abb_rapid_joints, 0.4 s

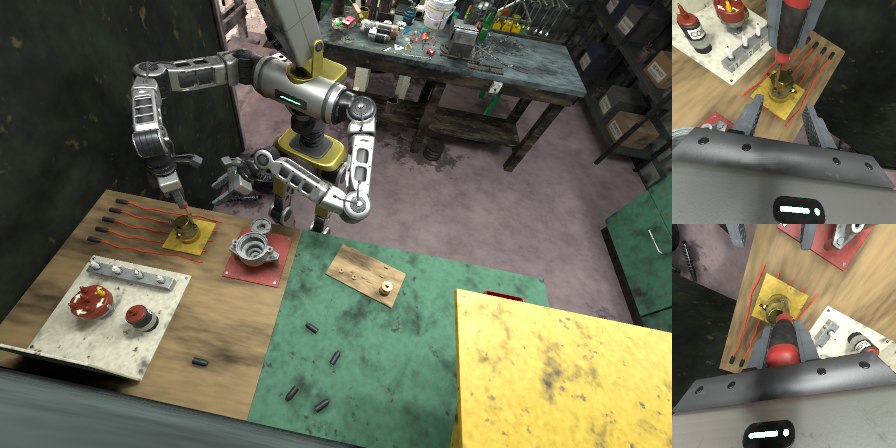R joints 100 26 -93 76 -82 93 -97, 522 -126 238, 0 0 -100, 54 84 0, 29. L joints 64 26 -71 120 -141 66 42, 443 -59 217, 53 -58 -61, -74 -67 0, 56. Torso joints 477. Base. Camera 835 490 996, -52 -19 -83, -47 88 9
T_ROB_R: MoveAbsJ [99.5,26.0,-92.5,76.1,-82.1,93.4,-97.0], vmax, fine, tool0;
T_ROB_R: g_MoveTo 29.2;
T_ROB_L: MoveAbsJ [64.1,26.5,-71.0,120.3,-140.7,66.2,41.8], vmax, fine, tool0;
T_ROB_L: g_MoveTo 55.5;
Set_torso [476.7];
Set_base [0.0,0.0,0.0];

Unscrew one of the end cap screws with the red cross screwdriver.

T_ROB_R: MoveAbsJ [98.0,25.6,-90.2,75.1,-83.7,94.8,-146.8], vmax, fine, tool0;
T_ROB_R: g_MoveTo 19.2;
T_ROB_L: MoveAbsJ [64.1,26.5,-71.0,120.2,-140.7,66.2,41.8], vmax, fine, tool0;
